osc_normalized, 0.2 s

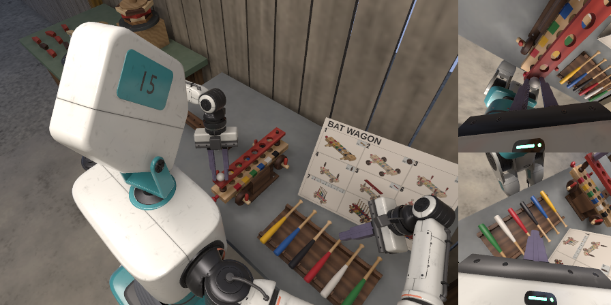R 413 -320 152, -21 49 -84, 70 68 22, 0. L 308 80 184, -25 -24 -94, 69 -72 0, 28. Base. Camera -34 -402 987, 41 50 -76, 71 -70 -9

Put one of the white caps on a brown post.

[0.000, 0.000, 0.000, 0.000, 0.000, 0.000, 0.99, 0.000, 0.000, 0.000, 0.000, 0.000, 0.000, 0.36, 0.000, 0.000, 0.000]
